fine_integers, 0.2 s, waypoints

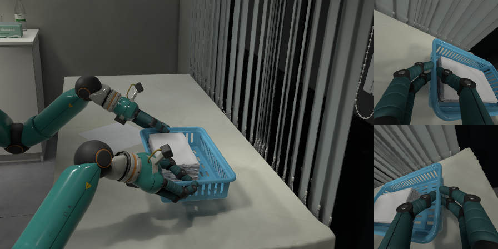R 691 -100 854, 84 30 -45, 11 -90 -42, 0, tips 0 -6 144, 12 14 146, -12 9 146. L 691 190 855, 85 -25 -47, -4 -91 41, 0, tips 0 8 145, 12 -11 146, -12 -7 147. Camera 485 -872 1315, 23 90 -38, 97 -23 4
69081,-9953,85401,-23568,1617,-13342,5,0,-554,14434,1152,1450,14584,-1152,871,14568,69108,18972,85482,23908,2374,13397,0,0,761,14476,1151,-1147,14601,-1152,-663,14657

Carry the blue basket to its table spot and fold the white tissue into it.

65182,-10453,85400,-23550,1586,-13302,0,0,1238,13437,1151,-15,13977,-1152,-601,13881,65309,18449,85480,23890,2353,13341,0,0,-1077,13438,1152,373,13964,-1151,969,13862
